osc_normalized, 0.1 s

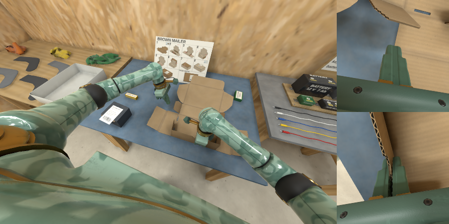R 394 -29 44, 0 1 -100, 100 4 0, 3. L 556 202 80, 1 -33 -94, -100 -5 0, 0. Base. Camera 128 28 599, 55 22 -80, 37 -93 0

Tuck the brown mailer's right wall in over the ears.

[0.000, 0.000, 0.000, 0.000, 0.000, 0.000, 1.00, 0.006, -0.036, -0.050, -0.051, -0.001, 0.006, 1.00, 0.000, 0.000, 0.000]
